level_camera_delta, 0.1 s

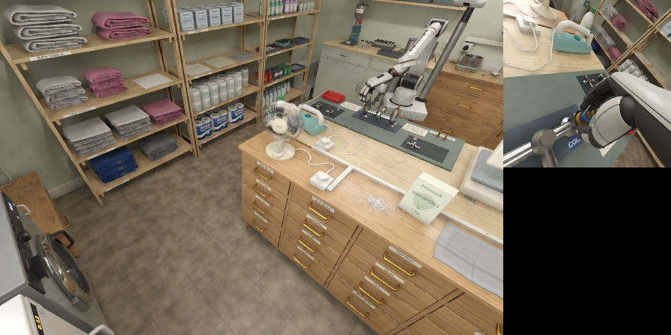R 811 679 1452, 0 100 -2, -99 0 12, 34, tips 21 39 176, 34 94 178, 9 94 178, -14 57 94, -31 55 84. Base. Camera 1662, 2 66 75, 100 -2 0

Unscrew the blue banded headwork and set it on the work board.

R500501499501546500499t500500500m500499500r500500500l500500500 B500500500
